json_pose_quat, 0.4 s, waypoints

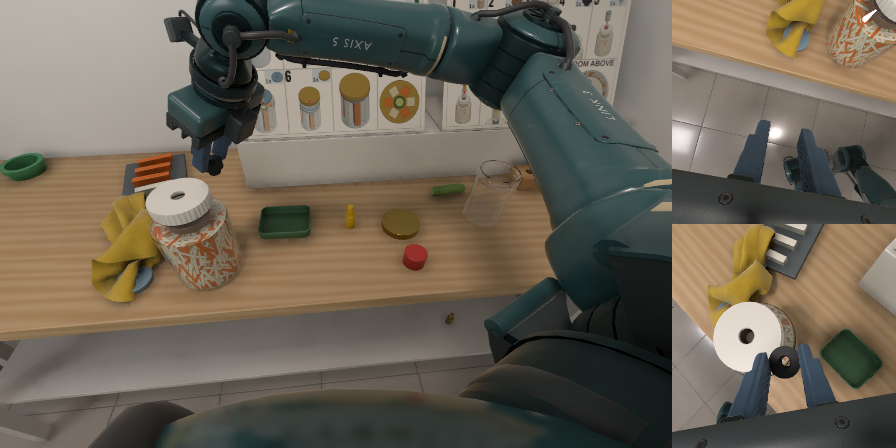R 519 -77 234, 41 26 -88, 52 -86 -1, 28. L 368 205 225, 40 -16 -90, -40 -92 -1, 28. Camera 99 -41 475, 61 -36 -71, -51 -86 0
{"right": {"position": [0.519, -0.077, 0.234], "rotation": [0.073, -0.933, -0.259, -0.239], "gripper": 0.028}, "left": {"position": [0.368, 0.205, 0.225], "rotation": [0.040, 0.955, -0.198, 0.217], "gripper": 0.028}}

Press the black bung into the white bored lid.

{"right": {"position": [0.529, -0.022, 0.230], "rotation": [0.092, -0.911, -0.327, -0.234], "gripper": 0.000}, "left": {"position": [0.368, 0.205, 0.224]}}
